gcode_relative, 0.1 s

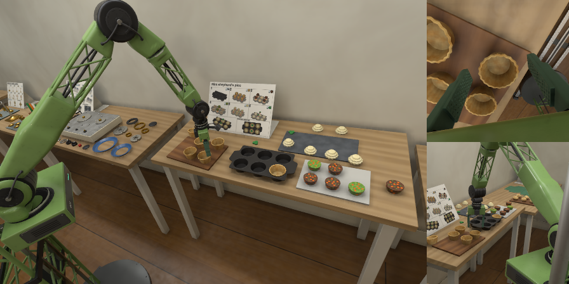R 820 -20 90, 0 0 -100, -41 -91 0, 85. Base. Camera 462 -936 822, 32 75 -58, 84 -51 -18

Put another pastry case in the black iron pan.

G91 G1 X-1.6 Y2.2 Z-0.6
